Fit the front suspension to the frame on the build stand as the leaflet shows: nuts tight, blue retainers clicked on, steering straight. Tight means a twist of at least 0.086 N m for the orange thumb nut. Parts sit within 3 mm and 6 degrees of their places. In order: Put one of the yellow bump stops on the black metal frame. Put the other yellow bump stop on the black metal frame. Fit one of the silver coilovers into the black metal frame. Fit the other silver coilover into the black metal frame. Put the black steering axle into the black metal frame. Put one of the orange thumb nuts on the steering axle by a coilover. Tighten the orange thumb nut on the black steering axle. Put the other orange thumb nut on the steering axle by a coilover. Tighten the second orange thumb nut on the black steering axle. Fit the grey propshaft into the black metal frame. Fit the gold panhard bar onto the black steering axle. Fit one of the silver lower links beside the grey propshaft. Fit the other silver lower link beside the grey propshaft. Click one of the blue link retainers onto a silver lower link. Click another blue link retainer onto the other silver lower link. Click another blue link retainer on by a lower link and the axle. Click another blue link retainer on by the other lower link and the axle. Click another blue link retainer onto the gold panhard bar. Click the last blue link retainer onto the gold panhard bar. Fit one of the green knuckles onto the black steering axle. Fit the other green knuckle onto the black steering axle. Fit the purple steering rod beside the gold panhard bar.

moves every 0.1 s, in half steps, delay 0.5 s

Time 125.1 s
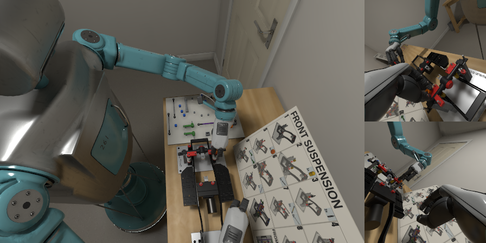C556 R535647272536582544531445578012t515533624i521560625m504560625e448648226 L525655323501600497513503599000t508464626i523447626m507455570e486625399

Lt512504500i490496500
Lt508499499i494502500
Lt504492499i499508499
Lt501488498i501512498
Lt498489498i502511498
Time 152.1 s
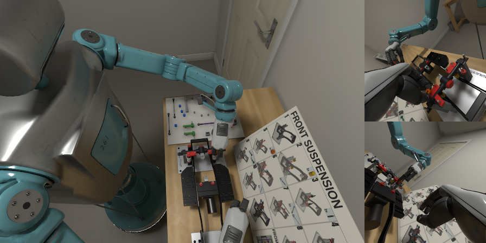C556 R535647272536582544531445578012t515533624i521560625m504560625e448648226 L525655322501600497513503599000t508464625i522444626m507455570e486625399

Lt508506500i491494500
Lt512506500i489495500
Lt511503500i492498500
Lt506497499i496504499
Lt502490498i500510498
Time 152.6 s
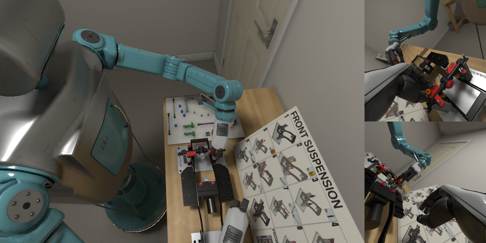C556 R535647272536582544531445578012t515533624i521560625m504560625e448648226 L525655322501600497513503599000t504464625i527443626m507455570e486625399

Lt501487497i502512497
Lt499489498i502510498
Lt498490497
Li502510497
Lt498489497
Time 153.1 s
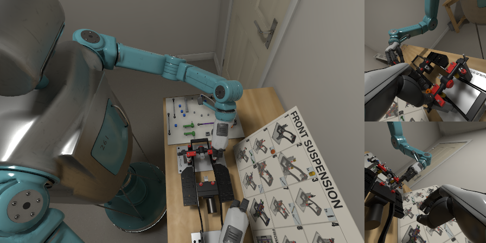C556 R535647272536582544531445578012t515533624i521560625m504560625e448648226 L525655322501600497513503599006t516468625i516440626m507455570e486625399

Lt498489497i504511496
Lt498488498
Lt499487498i503511497
Lt500487498i501511497
hold
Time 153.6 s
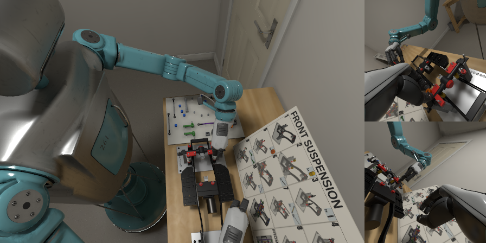C556 R535647272536582544531445578012t515533624i521560625m504560625e448648226 L525655322501600497513503599002t514465624i517442626m507455570e486625399

Lt497498499i503501500
Lt495500500i504499500
Lt496501500i504498500
Lt500504500i500496500
Lt506506500i494494500
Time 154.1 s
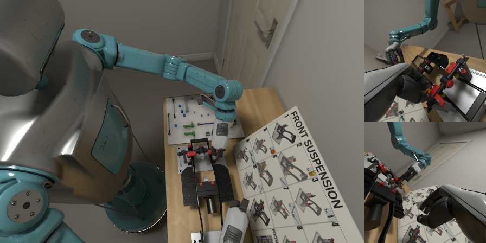C556 R535647272536582544531445578012t515533624i521560625m504560625e448648226 L525655322501600497513503599000t508463625i523444626m507455570e486625399

Lt511507500i489494500
Lt512505500i490496500
Lt508499499i494502499
Lt504492498i499508498
Lt501488498i501512498
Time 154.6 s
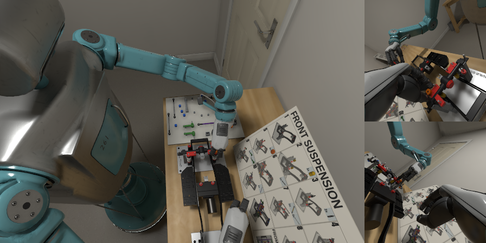C556 R535647272536582544531445578012t515533624i521560625m504560625e448648226 L525655322501600497513503599001t504464625i526442626m507455570e486625399

Lt499489498i502511498
Lt498490498
Lt498490497i502510497
Lt498489497i503510497
Lt498489497
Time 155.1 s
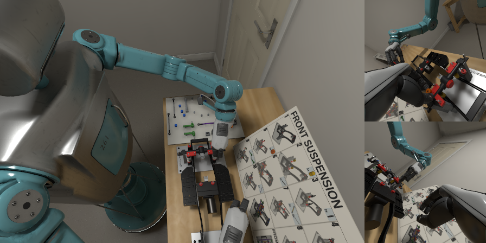C556 R535647272536582544531445578012t515533624i521560625m504560625e448648226 L525655322501600497513503599004t516467624i516441625m507455570e486625399

Lt498488497i504511497
hold
Lt499487498i502511497
Li501511497
Lt496496500i502502500
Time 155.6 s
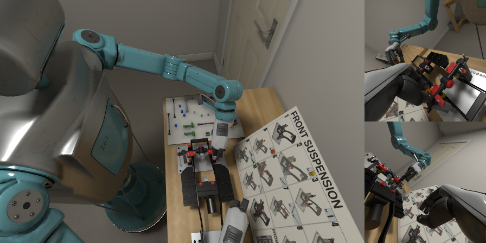C556 R535647272536582544531445578012t515533624i521560625m504560625e448648226 L525655322501600497513503599002t513466625i517442626m507455570e486625399

Lt495499499i504500499
Lt495501499i504498499
Lt499503499i502497499
Lt504506500i497494500
Lt510506500i491494500
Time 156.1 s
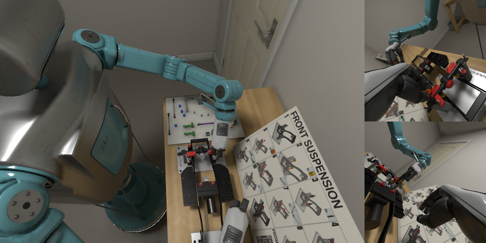C556 R535647272536582544531445578012t515533624i521560625m504560625e448648226 L525655322501600497513503599000t508463625i523444627m507455570e486625399

Lt512505500i489495500
Lt509501500i492499500
Lt505495499i497505499
Lt502490498i501511498
Lt501488498i502512498
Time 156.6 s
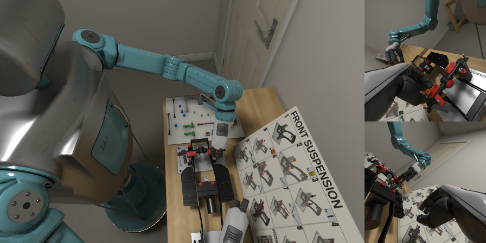C556 R535647272536582544531445578012t515533624i521560625m504560625e448648226 L525655322501600497513503599003t505466624i525440626m507455570e486625399

Lt498490498i501510498
Li501510498
Lt498490497i502510497
Lt498489497i503511497
Li504511497
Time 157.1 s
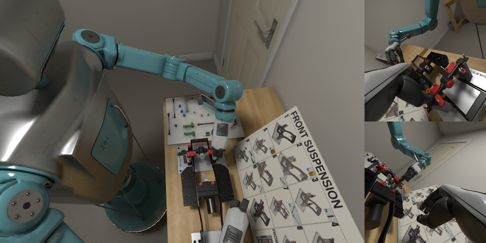C556 R535647272536582544531445578012t515533624i521560625m504560625e448648226 L525655322501600497513503599003t516466624i516441625m507455570e486625399

Lt498488498i504511497
Lt499487498
Li502512497
L500502500
Lt496498499i503501499
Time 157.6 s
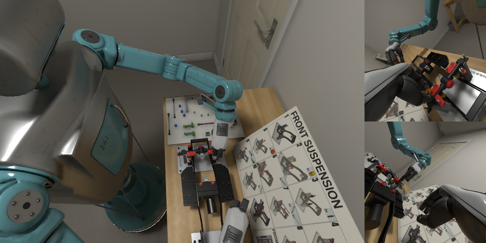C556 R535647272536582544531445578012t515533624i521560625m504560625e448648226 L525655322501600497513503599002t513465625i518442626m507455570e486625399

Lt495501499i504498499
Lt496502500
Lt502505500i499495500
Lt508507500i493494500
Lt512507500i488494500
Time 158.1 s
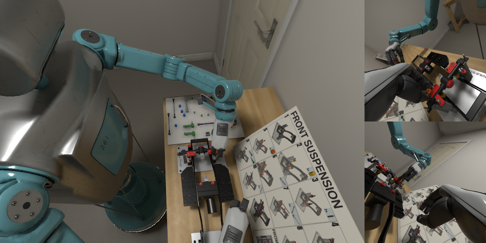C556 R535647272536582544531445578012t515533624i521560625m504560625e448648226 L525655322501600497513503599000t507462625i524445627m507455570e486625399

Lt511504500i491498500
Lt506498500i495503500
Lt502491499i499509499
Lt501488498i501512498
Lt499489498i502511498
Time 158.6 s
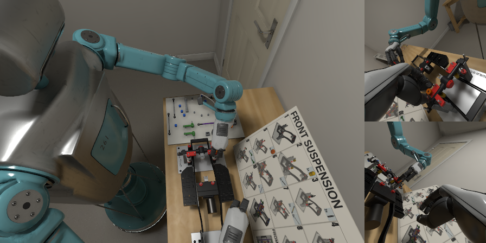C556 R535647272536582544531445578012t515533624i521560625m504560625e448648226 L525655322501600497513503599005t508467624i523439626m507455570e486625399

Li502510497
Lt498490497
Li502510496
Lt499489497i503510497
Lt498489497
